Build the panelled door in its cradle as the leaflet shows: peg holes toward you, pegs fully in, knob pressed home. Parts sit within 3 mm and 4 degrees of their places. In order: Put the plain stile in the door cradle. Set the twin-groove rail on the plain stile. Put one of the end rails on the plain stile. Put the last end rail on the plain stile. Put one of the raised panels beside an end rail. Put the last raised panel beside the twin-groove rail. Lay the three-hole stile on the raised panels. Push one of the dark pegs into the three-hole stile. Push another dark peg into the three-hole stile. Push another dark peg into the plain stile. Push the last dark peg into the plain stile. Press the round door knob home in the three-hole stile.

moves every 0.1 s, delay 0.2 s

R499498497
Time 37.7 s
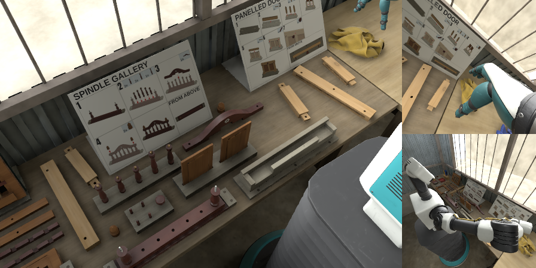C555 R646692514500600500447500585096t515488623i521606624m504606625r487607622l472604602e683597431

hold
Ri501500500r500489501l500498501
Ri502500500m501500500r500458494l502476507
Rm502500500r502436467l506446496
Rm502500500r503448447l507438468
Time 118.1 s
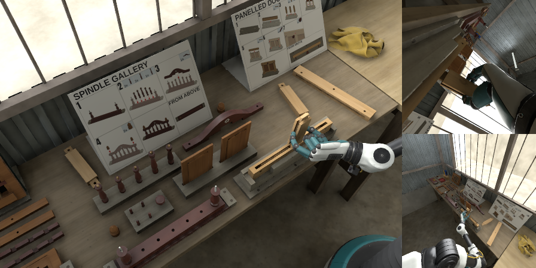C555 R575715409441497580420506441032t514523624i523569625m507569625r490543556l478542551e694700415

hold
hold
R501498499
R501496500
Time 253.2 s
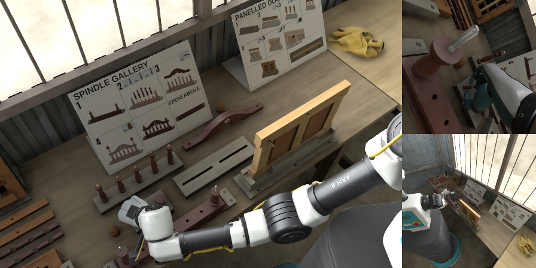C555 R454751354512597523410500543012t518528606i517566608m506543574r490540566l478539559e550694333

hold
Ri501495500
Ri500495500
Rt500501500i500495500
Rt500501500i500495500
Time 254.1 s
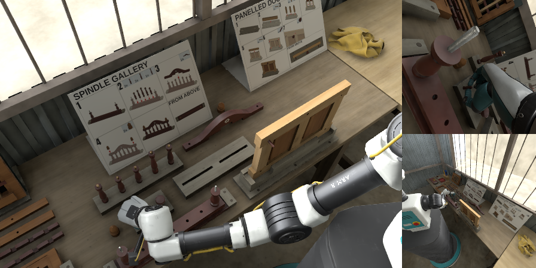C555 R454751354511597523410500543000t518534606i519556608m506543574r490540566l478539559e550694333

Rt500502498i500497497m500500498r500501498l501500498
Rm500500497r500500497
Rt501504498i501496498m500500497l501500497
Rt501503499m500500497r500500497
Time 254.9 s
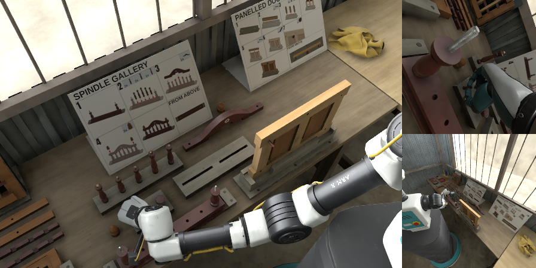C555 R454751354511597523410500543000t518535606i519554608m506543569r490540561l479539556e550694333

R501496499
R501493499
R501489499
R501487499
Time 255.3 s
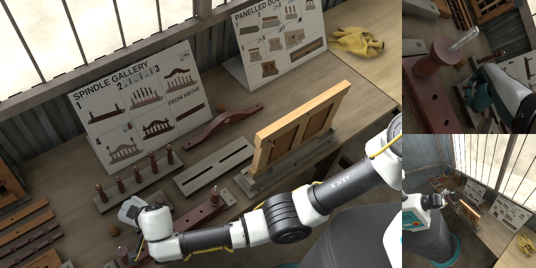C555 R454750354511597523410500543000t518535606i519554608m506544567r490541559l478540554e551694333

R501483499
R499480500501500500500
R495472503503501500500
R488462507505502500500
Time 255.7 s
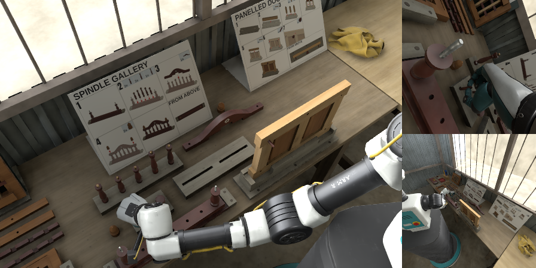C555 R454745354511597524410500543000t518535606i519554608m506544567r490541559l478540554e551694333

R481453510507503499500
R478448514509505499500
R478448514510505499500
R482452513509505500500
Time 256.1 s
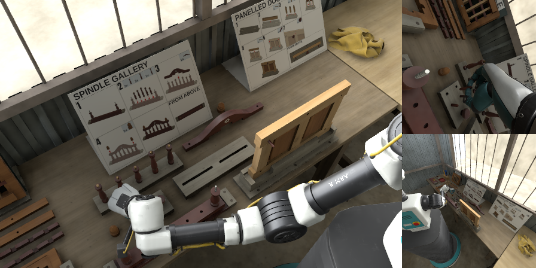C555 R448730358513594530411497546000t518535606i519554608m506544567r490541559l478540554e542687332

R487461510507504500500
R492471507505503500500
R496482504503502500500
R499491501
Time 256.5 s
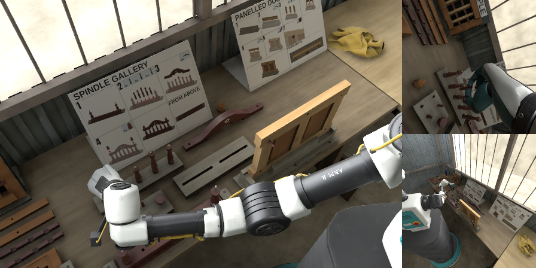C555 R441713363515590540414492551000t518535606i519554608m506544567r490541559l478540554e534677332

hold
hold
hold
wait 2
R502498498
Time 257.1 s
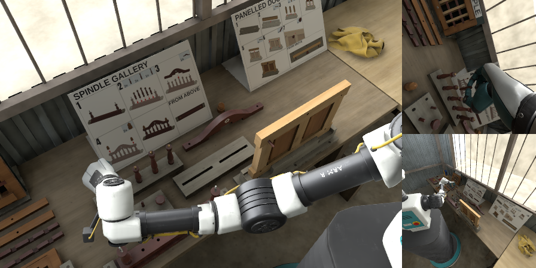C555 R440710364516590541415491552000t518535606i519554608m506544567r490541559l478540554e533675332

hold
hold
hold
B497500497
B487500489
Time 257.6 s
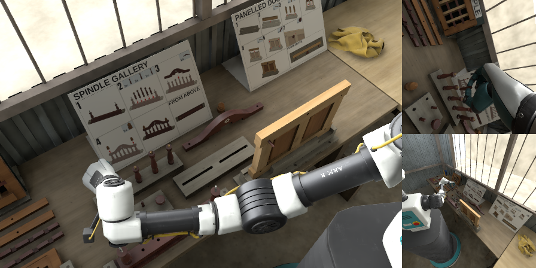C555 R440710364516590541415491552000t518535606i519554608m506544567r490541559l478540554e533676332

B472500478
B459501467
B449501459
B443501454
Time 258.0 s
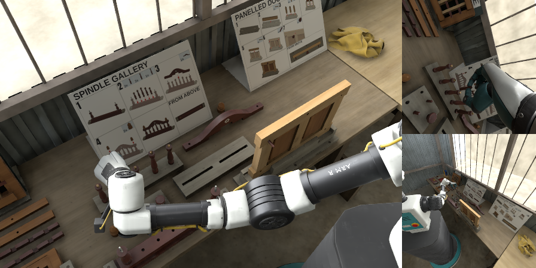C555 R454710375519590540418492557000t518535606i519554608m506544567r490541559l478540554e547677338

B440502451
B441502452
R497500498 B446502456
B456501463
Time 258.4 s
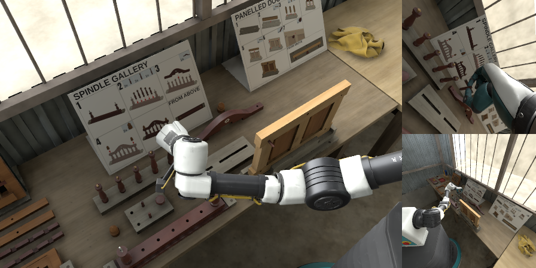C555 R494709397524590537427491568000t518535606i519554608m506544567r490541559l478540554e578676347

B467501473
B481500485
hold
hold
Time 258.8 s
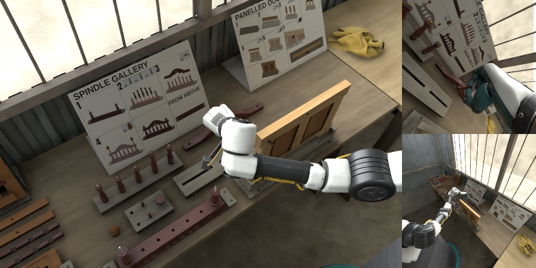C555 R518709407526590535433491574000t518535606i519554608m506544567r490541559l478540554e596675351

hold
hold
hold
hold
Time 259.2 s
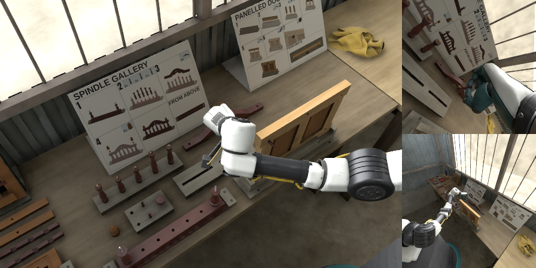C555 R515710408527590535433492574000t518535606i519554608m506544567r490541559l478540554e596675351

hold
hold
hold
hold
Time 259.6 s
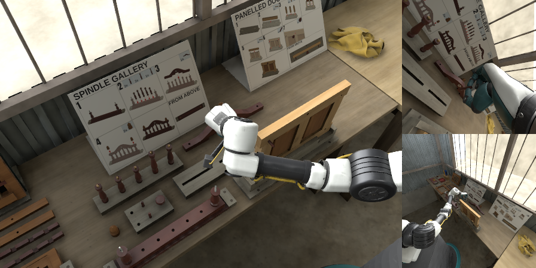C555 R517710407527590535433491574000t518535606i519554608m506544567r490541559l478540554e596675351

hold
R513489507504503503500
R526479516508506506500
R538471523512508509500
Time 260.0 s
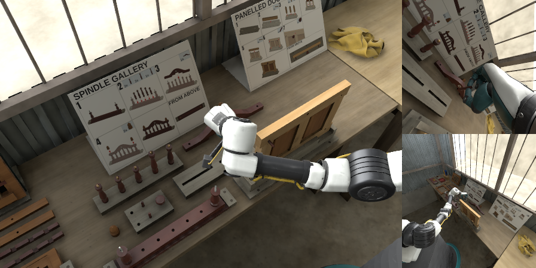C555 R517708408526590536434489575000t518535606i519554608m506544567r490541559l478540554e598677351

R544465525514508510500
R550463523516508510500
R552462520517507510500
R554464515517505510500
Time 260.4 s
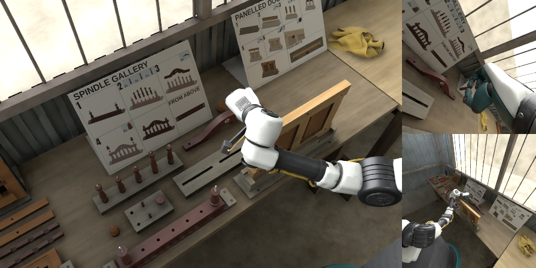C555 R534696419518585550446467577000t518535606i519554608m506544567r490541559l478540554e610690354

R557465512518504510500
R561469508520503509500
R563473504522501508500
R564479498524498507500
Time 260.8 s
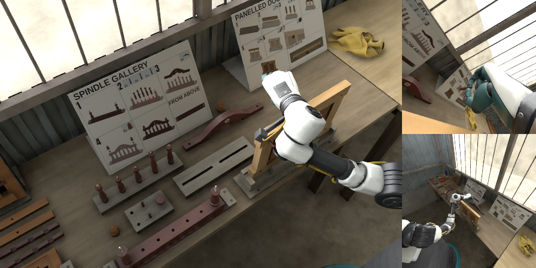C555 R556682426510572568457441568000t518535606i519554608m506544567r490541559l478540554e628702357

R565484494526496505500
R562493488526494501500
R558499484526492497500
R552507482526489493500
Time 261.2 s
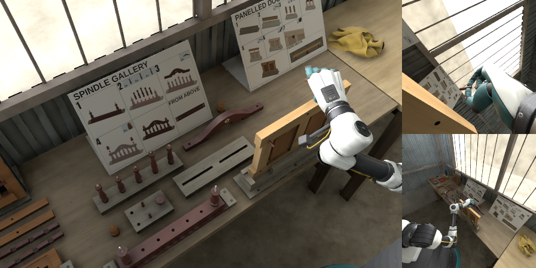C555 R582675425501546589459419542000t518535606i519554608m506544567r490541559l478540554e662709364

R546512481526487490500
R539519482525486487500
R532525485524486485500t500503499i501496497r500501499l500500499
R524529491523486483500
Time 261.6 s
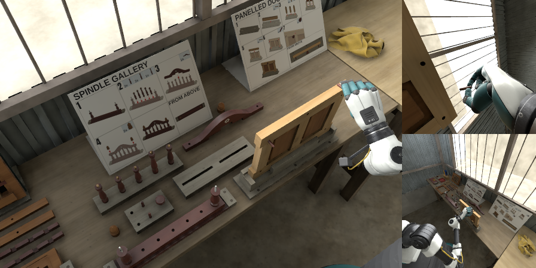C555 R602678418487512598445417503000t518535606i519554608m506544567r490541559l478540554e700695378

R518531498522485483500
R512529505520487484500
R508526510518488486500
R504519510514491489500
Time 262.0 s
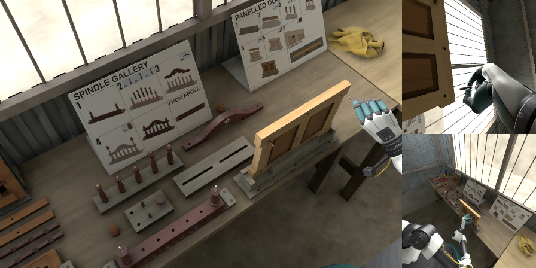C555 R609689417467487594431435467000t518535606i519554608m506544567r490542558l478540553e711674394

R502513508510494492500
R500507504505497496500
R499502501502499498500
hold
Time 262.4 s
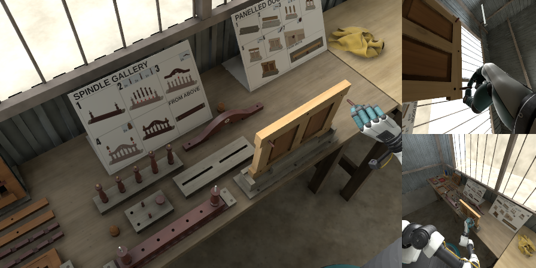C555 R611695420456477587429449451000t518535606i519554607m506544567r490542558l478540553e709666401

hold
hold
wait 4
R497499499
R497500500
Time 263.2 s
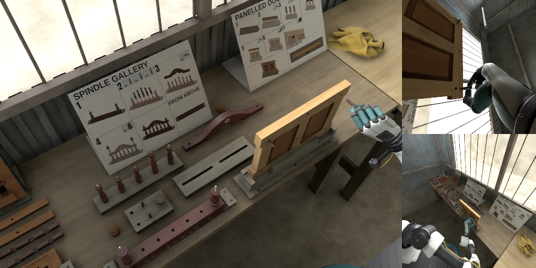C555 R611695420456477587429450451000t518535606i519554607m506544567r490542558l478540553e709666401

hold
hold
hold
R496499503500498500500i500497499
R494499506499497499500
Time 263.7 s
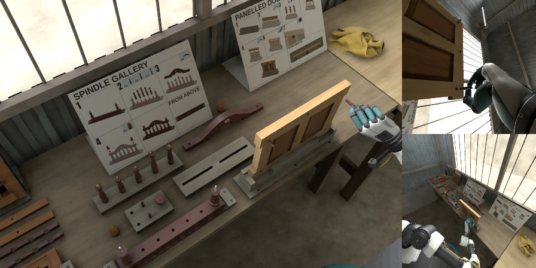C555 R610695420456478587429450451000t518535606i519554607m506544567r490542558l478540553e709667401

R493499507499497499500
R495499506499497499500
R497499503
hold
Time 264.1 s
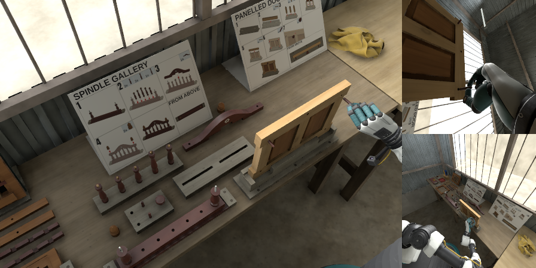C555 R608695423453479586430450449000t518535606i519554608m506544567r490542558l478540553e707664404

hold
hold
hold
R498498500
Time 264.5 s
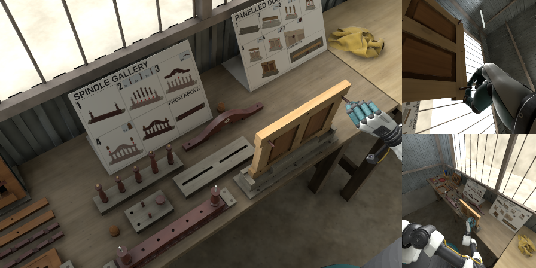C555 R608695423452479585431450448000t518535606i519554608m506544567r490542558l478540553e707664405

R497498500501501500500
R497497501
R498497501
R497497501
R497498501
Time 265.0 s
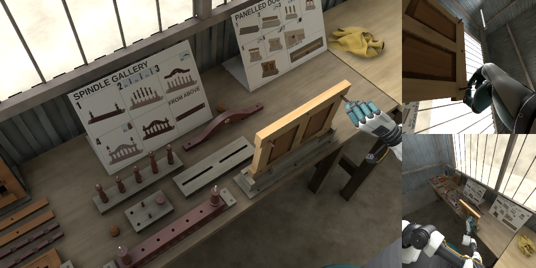C555 R607695424453478585430450449000t518535606i519554608m506544567r490542558l478540553e706663405

R497498501
R498498501
R497499501
R497500502
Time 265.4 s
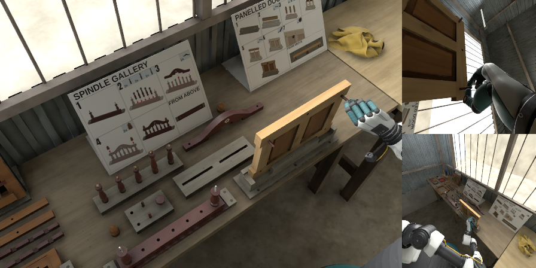C555 R607694425453479585430450449000t518535606i519554608m506544567r490542558l478540553e706663406

hold
R498499500
hold
hold
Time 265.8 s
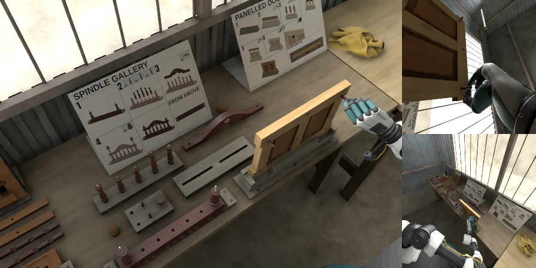C555 R606695426453478585430450449000t518535606i519554608m506544567r490542558l478540553e705664406

R499499499
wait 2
R498499501
R497499503
R495499504
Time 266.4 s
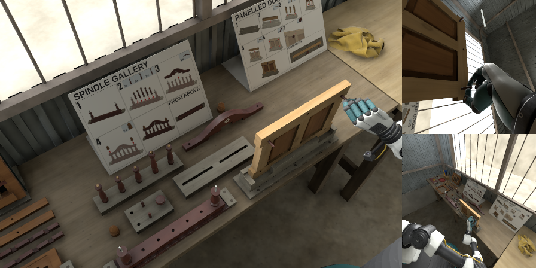C555 R606695426453478585430450449000t518535606i519554608m506544567r490542558l478540553e705664406

R494499504
R495499504
R496498504
R496498503
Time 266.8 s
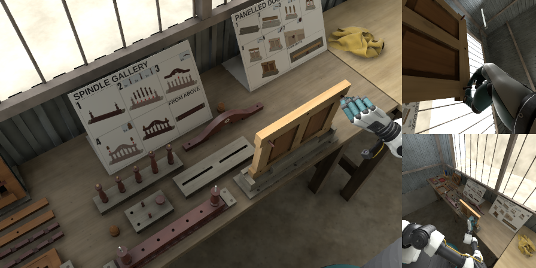C555 R605695428453478585430450449000t518535606i519554608m506544567r490542558l478540553e704664406

hold
R498499500
hold
hold
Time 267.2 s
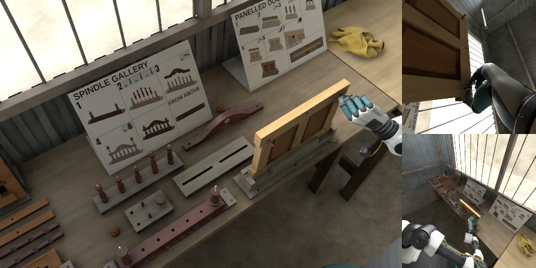C555 R604695429453478585430450449000t518535606i519554608m506544567r490542558l478540553e704664407

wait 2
Rt500501500i500498499
Rt500500499i500499500
Rt500498500i500502500
Rt500496500i499504500
Rt499490500i498513499m500500502r500500502l500500502
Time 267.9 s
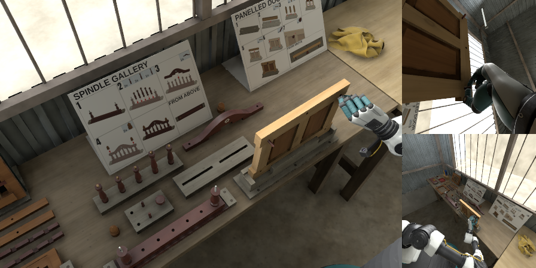C555 R604695429453478585430450449000t518534606i519554609m506544567r490542558l478540553e704664407

Rr500500503l500500503
Rt500497500i499508499m500501504r500500504l500500503
Ri500502500m500499505
Rt501503500m500499505l500500502
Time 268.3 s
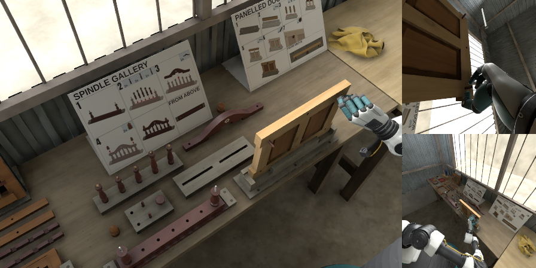C555 R604695429453478585430450449015t517525606i517566608m506544568r490542561l478540555e704664407

Rr500500502
Rt500501500
Rl501500501
R500499497r500499501
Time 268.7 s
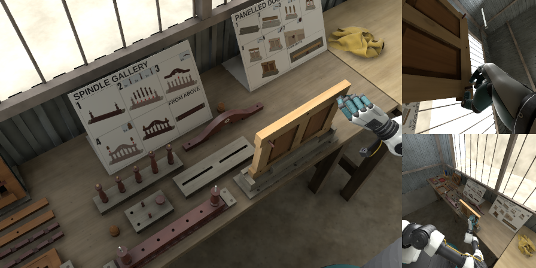C555 R604695429453478585430450449012t518528606i517567608m506543574r490542564l478540558e704664407

R502499494
R507499488r500499501l500499501
R512499480m500500501r500499501
R517499470500499500500
R521500461
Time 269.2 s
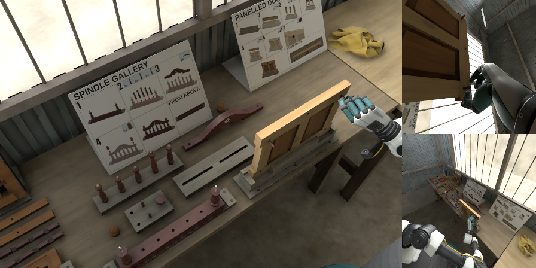C555 R606695426453479585430450449012t518528606i517567608m506543574r490541565l479540559e706663405

R521500459
R518499462
R512498469500500500500
R508498478
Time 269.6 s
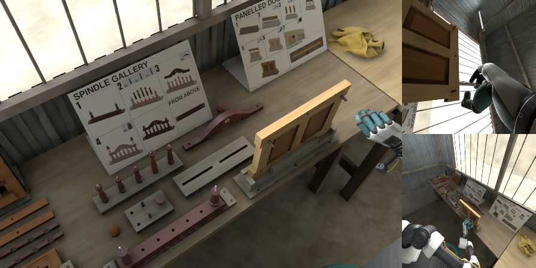C555 R615695411452479585430450448012t518528606i517567608m506543575r490540566l478539559e715665397

R504498487
R501499494
hold
hold
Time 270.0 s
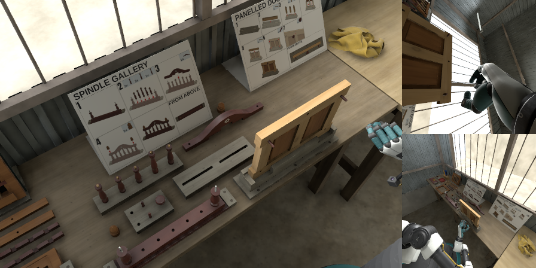C555 R618695403452479585430450449012t518528606i517567608m506543575r490540566l478539559e718667393

hold
hold
B505502503
B513506509
B523511515
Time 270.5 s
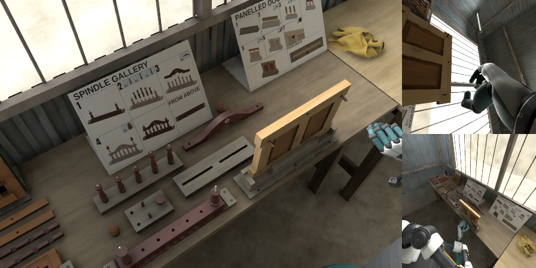C555 R618695403452479585431450448012t518528606i517567608m506543575r490540566l478539559e717667393

B532515520
B540518525
B545521529
B549523531
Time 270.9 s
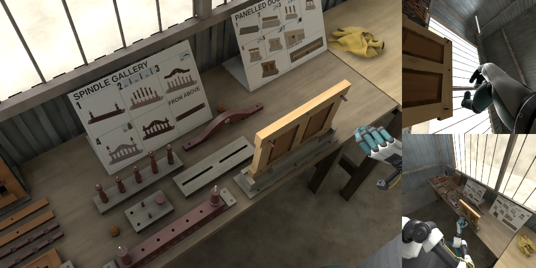C555 R602695398448479583433450445012t518528606i517567608m506543575r490540566l478539559e698668392

B551524533
B552525533
B551524532
B547522530
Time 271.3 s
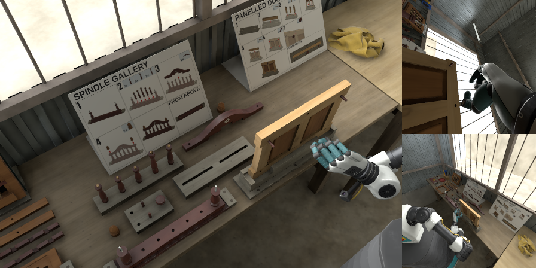C555 R569695385440479577439450439012t518528606i517567608m506543575r490540566l478539559e665667389

B542520528
B536517523
B528513518
B518508512
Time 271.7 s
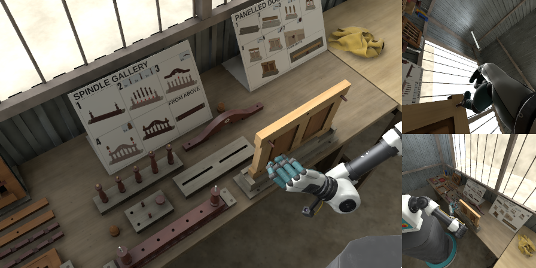C555 R540695371434479572444450434012t518528606i517567608m506543575r490540566l478539559e638667384

B509504506
hold
hold
hold
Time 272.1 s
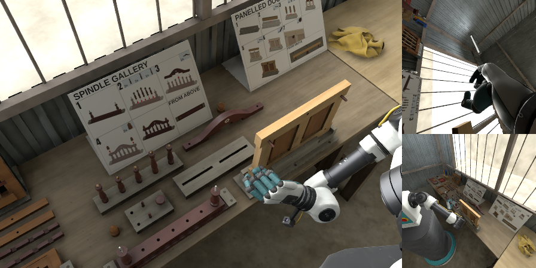C555 R531695366432479570446450432012t518528606i517567608m506543575r490540566l478539559e630667382

hold
hold
hold
hold
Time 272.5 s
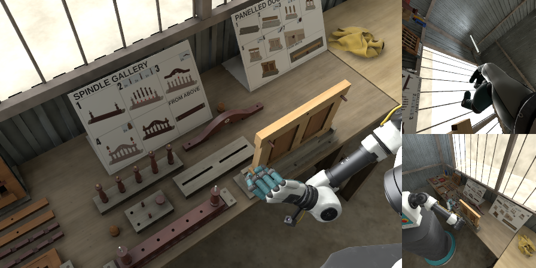C555 R532695366432479570446450432012t518528606i517567608m506543575r490540566l478539559e630667382

hold
hold
hold
R489500502494504499500
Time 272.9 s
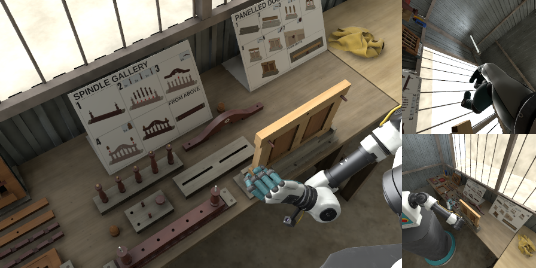C555 R532695366432479570446450432012t518528606i517567608m506543575r490540566l478539559e630667382

R477501507487508499500
R467503511480513499500
R463504513477515499500
R461506513475516499500
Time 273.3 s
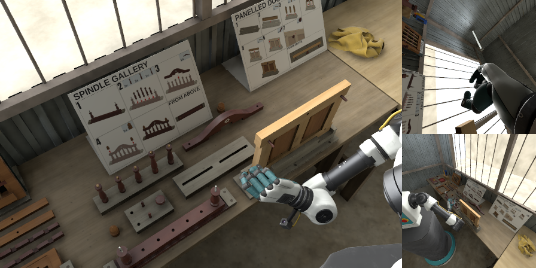C555 R526696369437488577441443443012t518528606i517567608m506543575r490540566l478539559e630676376

R459509512474516498500
R458512510473515498500
R457514507472514497500
R456518503472513495500
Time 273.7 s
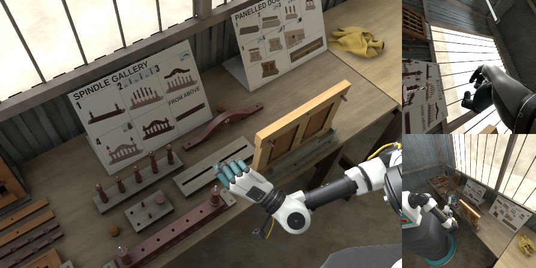C555 R511700375456518588431430480012t518528606i518567608m506543575r490540566l478539559e622696359

R454522498472511494500
R453527494472509491500
R453531490472506489500
R454534486472503486500
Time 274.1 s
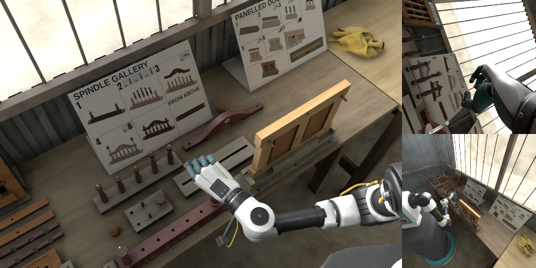C555 R494710375474554580426435520012t518528606i518567608m506543575r490540566l478539559e600709339

R456536484473501484500
R458537482474499483500
R461536481476497483500
R467530482479496485500
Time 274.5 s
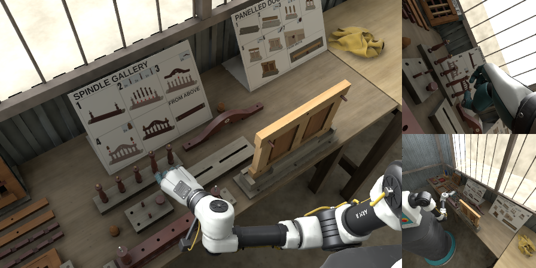C555 R476726369491583554417464543012t518528606i518567608m506543575r490540566l478539559e576710330

R474524484482496488500
R482517488486497491500
R489510492491497494500
R494504495
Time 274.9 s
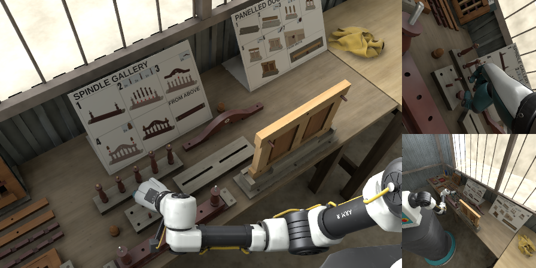C555 R464739361508595529411494545012t518528606i518567608m506543575r490540566l478539559e560705329

hold
R501498499499500500500
hold
hold
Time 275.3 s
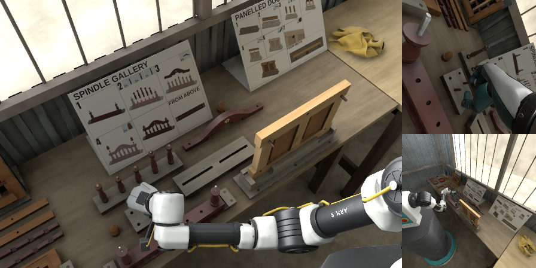C555 R462741360511596524410500543012t518528606i518567608m506543575r490540566l478539559e557704329

hold
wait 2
R502498500
hold
hold
